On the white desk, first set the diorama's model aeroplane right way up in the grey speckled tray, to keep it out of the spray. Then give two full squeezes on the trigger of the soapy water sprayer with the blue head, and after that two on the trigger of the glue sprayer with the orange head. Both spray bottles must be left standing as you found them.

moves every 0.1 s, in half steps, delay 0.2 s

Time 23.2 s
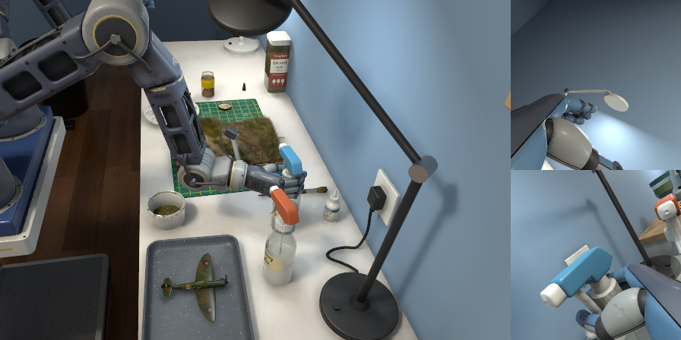C538 R528642430584512553553500415010t513526603i517551604m504545602r490554601e445564423 L422606565596483476484538409081t513510603i518411604m503411605r489410602e339554544

Rt501512497i500495499m500499500r500496499
Rt500501500i500500501m500501501r500499500
Rt499497501i500503501m500503501r500502500
Rt499496500i500504500m500505500r500504500
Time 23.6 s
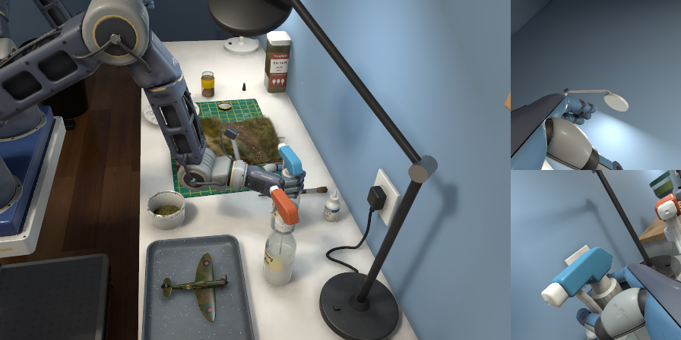C538 R528642430584512553553500415006t514527602i517549603m504543602r490553601e445564423 L422606565596483476484538409081t513510603i518411604m503411605r489410602e339554544

Rt499494500i500508500m500513501r500508500
Rt499481501i500523501m500524503r500517501
Rt499478501i500526501m500521503r500518501
Rt498481499i500523499m500518501r500518500
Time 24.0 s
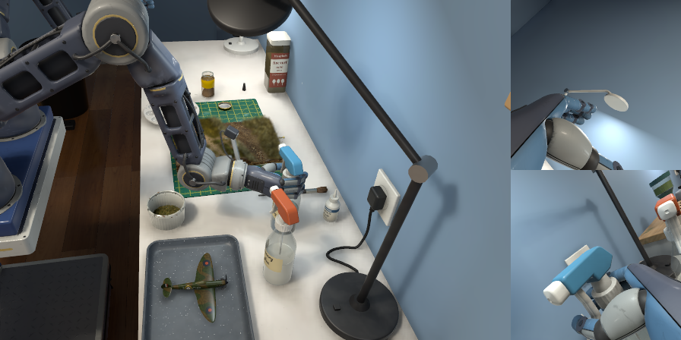C538 R528642430584512553553500415029t514515603i517559604m504553603r490561601e445564423 L422606565596483476484538409081t513510603i518411604m503411605r489410602e339554544

Ri500509499r500508500
Rt499503500i500497500r500501500
Rt500508501i500492501m500502500r500497500
hold
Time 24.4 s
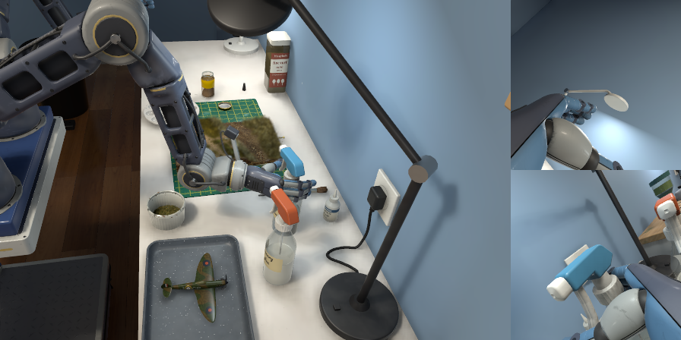C538 R528642430584512553553500415073t512493603i517584604m504575605r490580602e445564423 L422606565596483476484538409081t513510603i518411604m503411605r489410602e339554544

hold
hold
hold
Rt500492500i500508500m500510500r500508500
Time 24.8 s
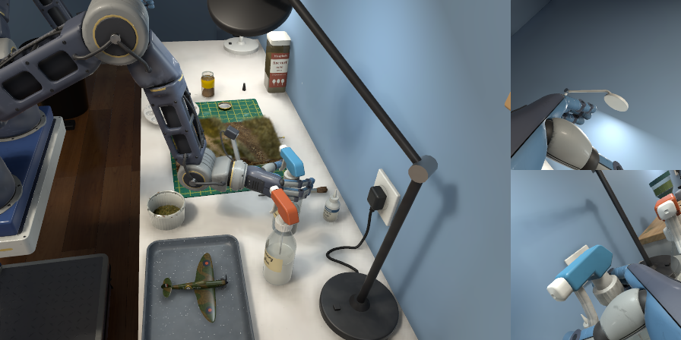C538 R528642430584512553553500415062t512501604i517577605m503576605r490577602e445564423 L422606565596483476484538409081t513510603i518411604m503411605r489410602e339554544

Rt500488499i500512499m500514500r500510500
hold
Ri500505499r500506500
Rr500504500
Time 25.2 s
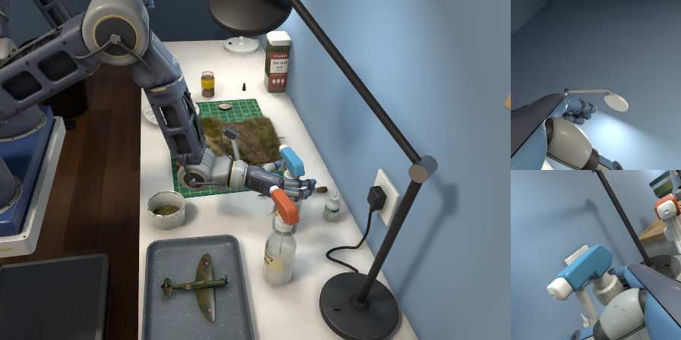C538 R528642430584512553553500415078t512494604i518584605m503585605r490584602e445564423 L422606565596483476484538409081t513510603i518411604m503411605r489410602e339554544

hold
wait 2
R496498498
R491496492
R485494489
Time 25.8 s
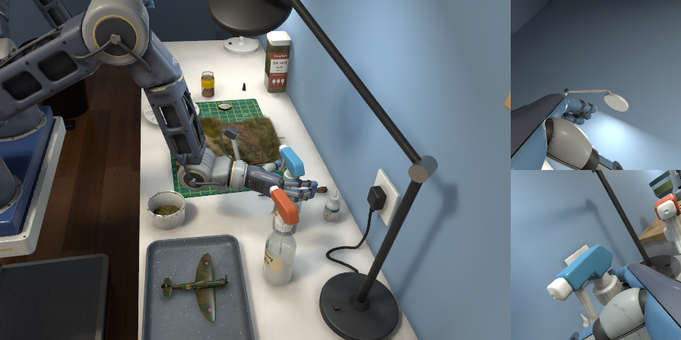C538 R528642430584512553553500415080t512489603i518590604m503590605r490590602e445564423 L422606565596483476484538409081t513510603i518411604m503411605r489410602e339554544

R484494487
R480494486e494492502
R470494481
R461492478
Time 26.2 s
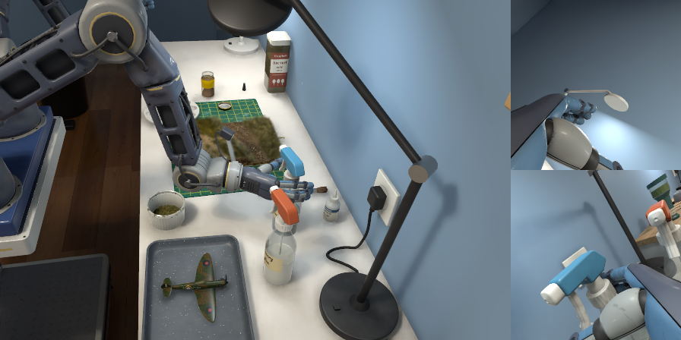C538 R525642427584512553553500415080t512489603i518589604m503590605r490590602e444563422 L422606565596483476484538409081t513510603i518411604m503411605r489410602e339554544

R451490476
R439488478
R425486480
R419484469
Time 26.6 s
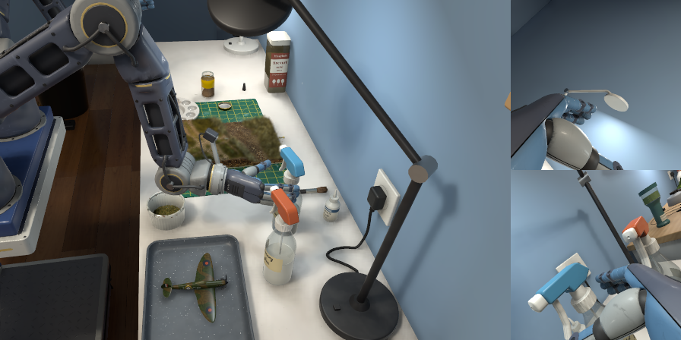C538 R514640422584512553553500415080t512489603i518589604m503590605r490590602e442559421 L422606565596483476484538409081t513510603i518411604m503411605r489410602e339554543

R426488450
R443492430
R467498418
R492500410500498500500
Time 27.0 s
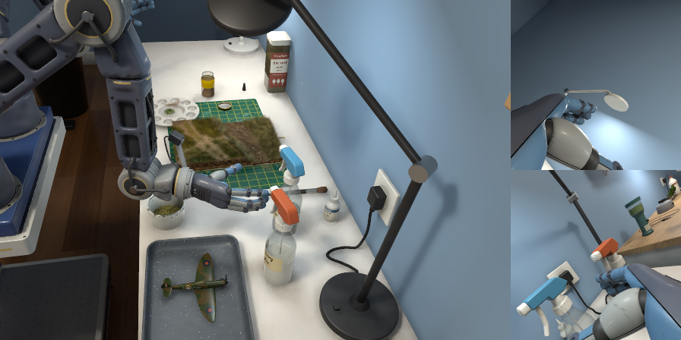C538 R499637412584512553553500415080t512489603i518589604m503590605r490590602e440555415 L422606565596483476484538409081t513510603i518411604m503411605r489410602e339554543

R516504410500494500500e511514448
R533506412500490500500e514520449
R538508412500486500500e513522444
R532506426500486500500
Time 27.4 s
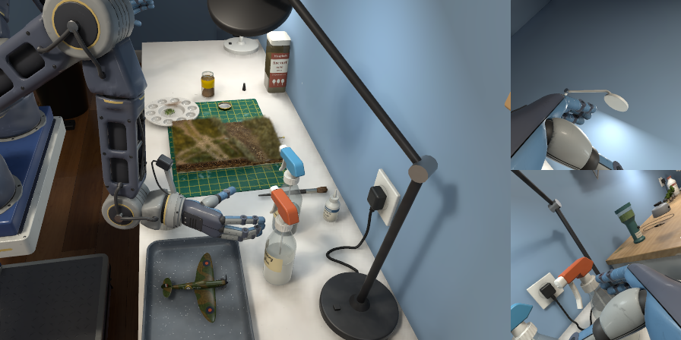C538 R502639394582512556557500418080t512489603i518589604m503590605r490590602e442557404 L422606565596483476484538409081t513510603i518411604m503411605r489410602e339554544

R516502460
hold
hold
R520502517
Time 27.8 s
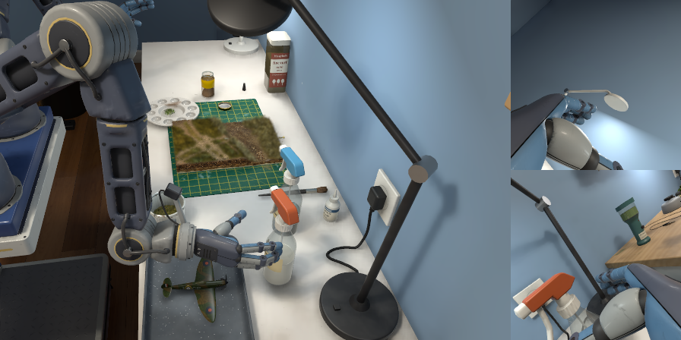C538 R506639384578512561562500421080t512489603i518589604m503590605r490590602e443560397 L422606565596483476484538409081t513510603i518411604m503411605r489410602e339554543

R540506534500498500500
R542506538
R535504528
R529504525
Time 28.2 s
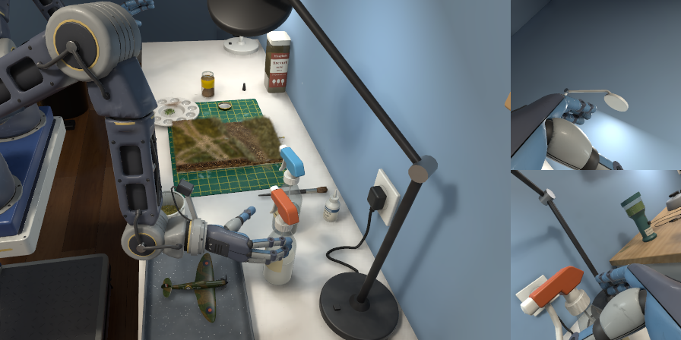C538 R512641389577512562563500422080t512489603i518589604m503590605r490590602e444561399 L422606565596483476484538409081t513510603i518411604m503411605r489410602e339554543

R526504525
R526502525
R525502521
R516500513
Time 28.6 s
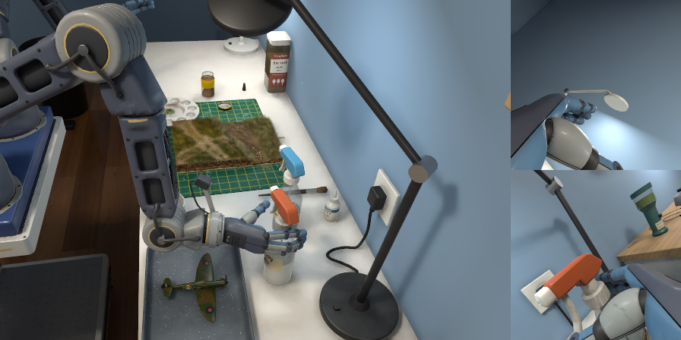C538 R519642395577512562563500422080t512489603i518589604m503590605r490590602e446563403 L422606565596483476484538409081t513510603i518411604m503411605r489410602e339554543

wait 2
R497498500
Rt500505501i500495501m500494500r500494500
Rt500512501i500488501m500488500r500488500
Rt500515501i500486501m500488500r500488500
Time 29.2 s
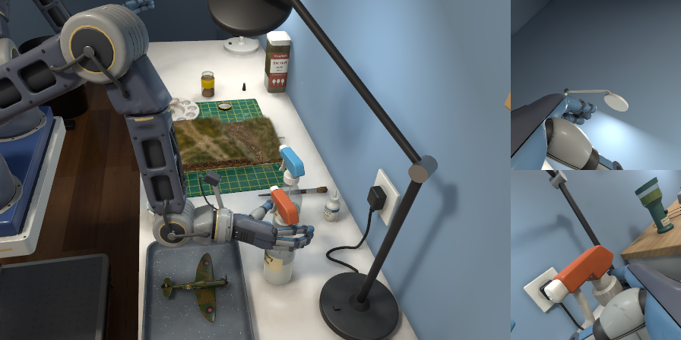C538 R521642397577512562562500422080t512490603i518589604m503590605r490590602e446564404 L422606565596483476484538409081t513510603i518411604m503411605r489410602e339554543

Rt500513500i500488500m500488500r500488500
Rt500512500i500489500m500488500r500488500
Rt500499500i500489500m500488500r500488500
Rt500502500i500501500m500501500r500496500
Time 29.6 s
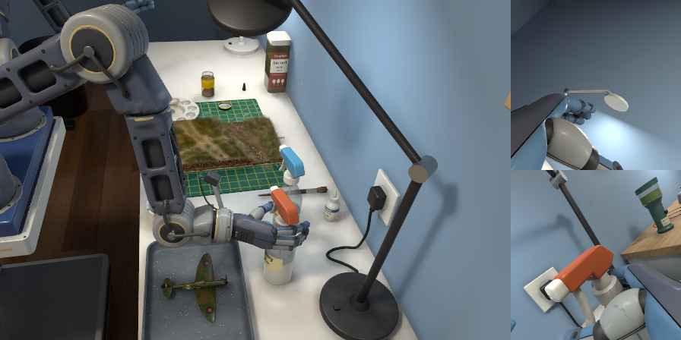C538 R521642397577512562563500422055t513505604i517573605m504574605r490574602e446564404 L422606565596483476484538409081t513510603i518411604m503411605r489410602e339554543

Rt500508500i500502500m500504500
Rm500504500r500501500
Ri500498500m500499500r500499500
Rt499505500i500496500
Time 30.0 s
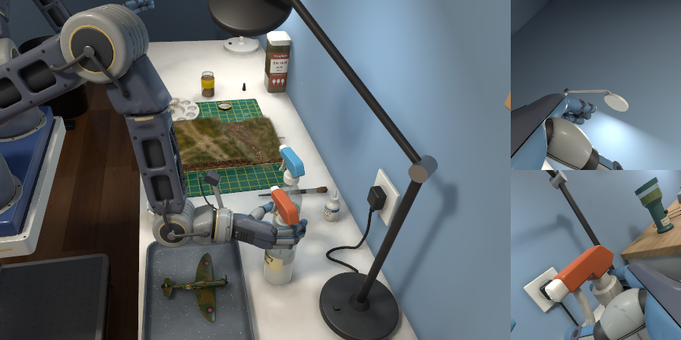C538 R521642397577512562562500422050t514508605i517571605m503571605r490568602e446563404 L422606565596483476484538409081t513510603i518411604m503411605r489410602e339554543

Rm500499500
Rr500498500
hold
R497498500500494500500
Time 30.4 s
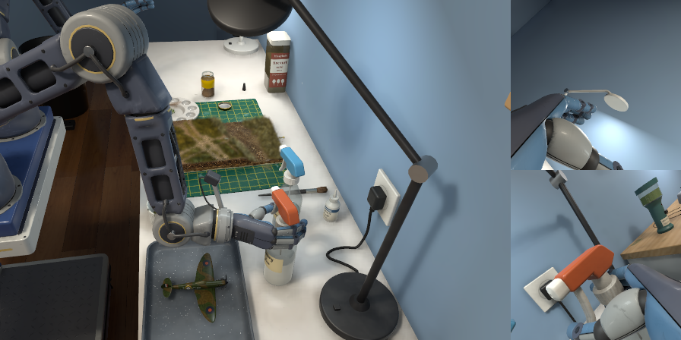C538 R521642397577512562562500422047t513510605i517569605m503570605r490567602e446563404 L422606565596483476484538409081t513510603i518411604m503411605r489410602e339554543

R497498500500486500500e503506495
R494498500500476500500
R492498499500466500500
R490500498500462500500
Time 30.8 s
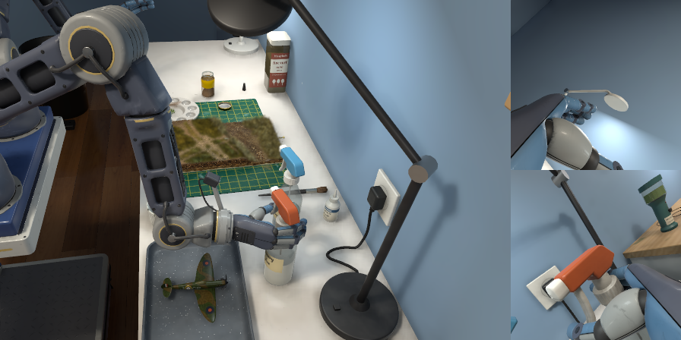C538 R521642397573512567568501427047t513510605i517569605m503570605r490567602e446564402 L422606565596483476484538409081t513510603i518411604m503411605r489410602e339554543

R492500496500460500500
R492498499500460500500
R492498499499460498500
R492498496500462497500e510526478
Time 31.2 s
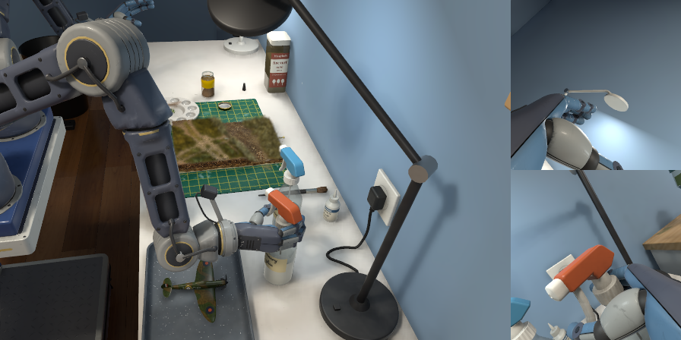C538 R519642398551512585586501449047t513510605i517569605m503570605r490567602e447567395 L422606565596483476484538409081t513510603i518411604m503411605r489410602e339554544

R492498496500462500500e510528481
R492498496500460500500e509530479
R493498495500464500500
R495498497500478500500
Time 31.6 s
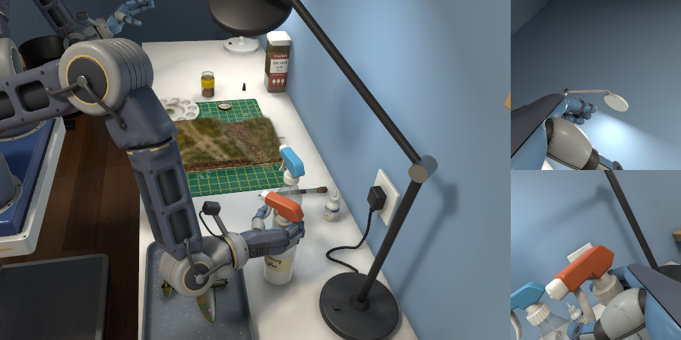C538 R516642398525513596597500475047t513510605i517569605m503570605r490567602e449573390 L422606565596483476484538409081t513510603i518411604m503411605r489410602e339555543

hold
hold
hold
Rt499513498i500494499m500497499r500497500
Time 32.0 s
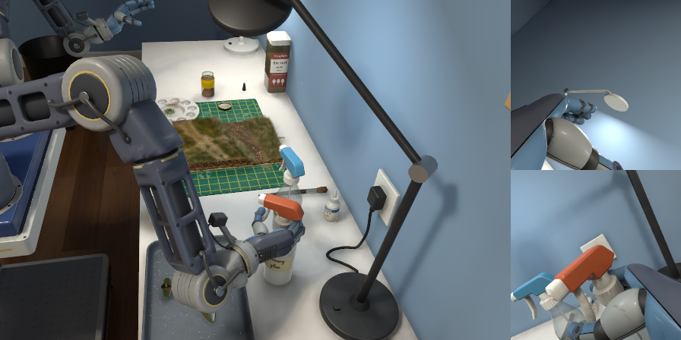C538 R515642397511512599599501489047t513510605i517569605m503570605r490567602e450575389 L422606565596483476484538409081t513510603i518411604m503411605r489410602e339554543

Rt500525495i500487499m500494499r500495499
Rt501533490i500482497m500491498r500493499
Rt502526492i500485497
Rt502519493i500484496m500489498r500492499
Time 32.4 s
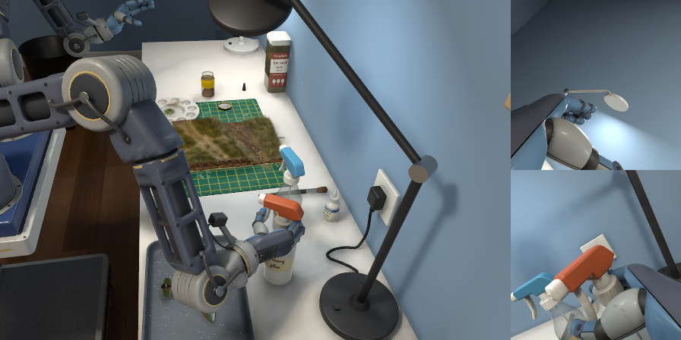C538 R515642397511512599599500489029t513523603i518562605m504566604r490564602e450575389 L422606565596483476484538409081t513510603i518411604m503411605r489410602e339554543

Rt501511497i500489498m500492499r500492498
Rt501508498i499493499m500495500
Rm500499501r500493499
Rt502514495i499492498m500499500
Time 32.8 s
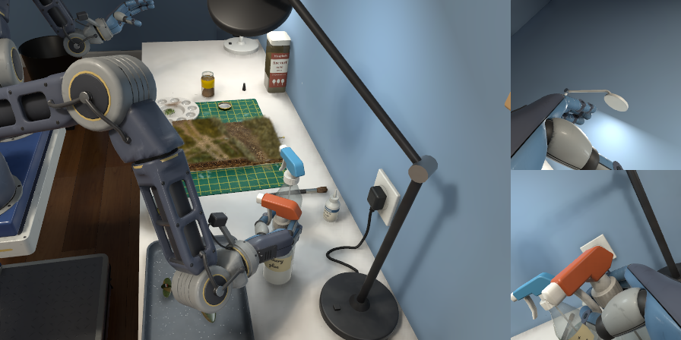C538 R515642397511512599599500489011t513530601i518554603m504555602r490559601e450575389 L422606565596483476484538409081t513510603i518411604m503411605r489410602e339554543

Rt501514496
Rt501515495
Rt502518493i500491498m500499500r500494499
Rt503522491i500489497m500498500
